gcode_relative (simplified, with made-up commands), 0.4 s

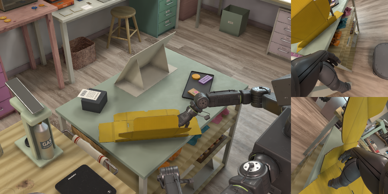R 566 -56 827, 14 8 -99, 27 96 12, 60, tips 13 3 105, 18 75 105, 3 76 105, -10 76 102, -24 78 91. L 338 290 869, -25 8 -96, -72 65 24, 61, tips 13 -3 104, 18 -76 105, 3 -76 105, -10 -76 102, -23 -77 91. Base. Camera -111 968 2027, 52 -58 -62, -74 -68 1

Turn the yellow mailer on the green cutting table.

T1 G91 G1 X-25.9 Y39.0 Z0.4 A2.0 B0.2 C0.4 S60.3
T2 G91 G1 X0.0 Y0.0 Z0.0 A0.0 B0.0 C0.0 S60.8
